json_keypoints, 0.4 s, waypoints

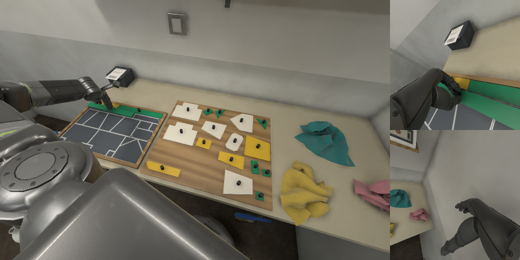R 348 -463 623, 0 0 -100, 87 -50 0, 96, tips 15 -12 123, 21 106 124, 4 106 125, -13 107 122, -28 104 102. L 299 743 45, 1 2 -100, -47 -88 -3, 5, tips 15 -35 124, 25 -54 126, 7 -56 125, -10 -43 56, -22 -42 51. Base. Head 33 52. Camera 54 42 601, 51 33 -79, 55 -84 0
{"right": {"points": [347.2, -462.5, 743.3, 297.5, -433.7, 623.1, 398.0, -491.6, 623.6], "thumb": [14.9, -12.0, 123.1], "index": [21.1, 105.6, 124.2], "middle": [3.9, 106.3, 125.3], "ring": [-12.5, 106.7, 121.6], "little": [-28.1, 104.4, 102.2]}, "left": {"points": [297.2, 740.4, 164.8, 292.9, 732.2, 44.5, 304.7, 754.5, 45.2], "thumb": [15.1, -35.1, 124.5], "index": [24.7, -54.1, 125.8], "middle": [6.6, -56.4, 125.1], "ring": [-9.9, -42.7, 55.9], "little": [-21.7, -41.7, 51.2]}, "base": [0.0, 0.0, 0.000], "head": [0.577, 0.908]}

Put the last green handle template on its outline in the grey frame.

{"right": {"points": [347.0, -462.8, 743.3, 297.3, -433.8, 623.1, 397.8, -491.7, 623.5]}, "left": {"points": [295.7, 746.2, 151.7, 295.5, 736.0, 31.7, 304.7, 753.8, 31.8], "thumb": [16.7, -44.8, 121.9], "index": [22.8, -48.0, 123.6], "middle": [6.3, -51.4, 122.9], "ring": [-10.1, -43.0, 55.7], "little": [-21.3, -41.7, 51.2]}, "base": [-0.1, -0.2, 0.000]}
